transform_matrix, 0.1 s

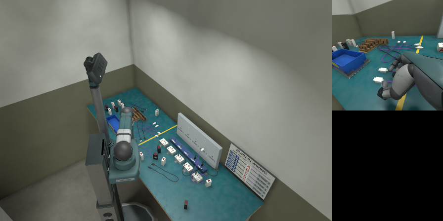R 62 495 32, -49 59 -64, 77 64 0, 18, tips 17 24 106, 17 70 108, 6 43 75. Base. Camera 177 -955 1617, 11 75 -65, 99 -14 1
matrix: -0.410 0.768 -0.493 0.062 0.493 0.641 0.588 0.495 0.767 -0.002 -0.641 0.032; gripper: 0.018; thumb: 0.017 0.024 0.106; index: 0.017 0.070 0.108; middle: 0.006 0.043 0.075
base: 0.000 0.000 0.000

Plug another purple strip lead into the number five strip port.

matrix: -0.410 0.767 -0.494 0.061 0.493 0.642 0.588 0.500 0.768 -0.002 -0.641 0.028; thumb: 0.017 0.023 0.107; middle: 0.006 0.043 0.074
